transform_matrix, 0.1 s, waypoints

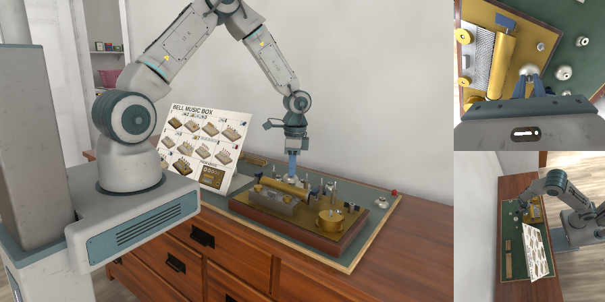R 509 -198 118, 0 0 -100, 91 41 0, 16. Base. Camera -273 -589 462, 72 62 -31, 65 -76 0
matrix: -0.408 0.913 0.004 0.509 0.913 0.408 -0.001 -0.198 -0.003 0.004 -1.000 0.118; gripper: 0.016
base: 0.000 0.000 0.000

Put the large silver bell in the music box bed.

matrix: -0.408 0.913 0.005 0.509 0.913 0.408 -0.001 -0.198 -0.003 0.004 -1.000 0.118; gripper: 0.038
base: 0.000 0.000 -0.001
